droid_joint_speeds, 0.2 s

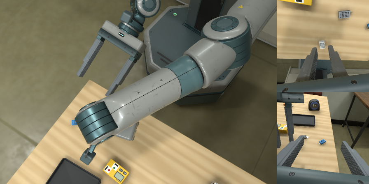R joints 122 6 -127 115 41 -73 -53, 705 19 108, 90 4 -44, 4 -100 0, 95. L joints 102 7 -117 32 131 -102 43, 738 137 51, -32 -12 -94, 34 -94 0, 28. Torso joints 467. Camera 915 353 846, -32 -27 -91, -64 77 0

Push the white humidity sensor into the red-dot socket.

[0.01, 0.00, 0.00, 0.00, 0.01, 0.00, -0.01, 0.26, -0.04, 0.01, -0.17, 0.07, 0.15, 0.12, -0.03, 0.79, -0.004]
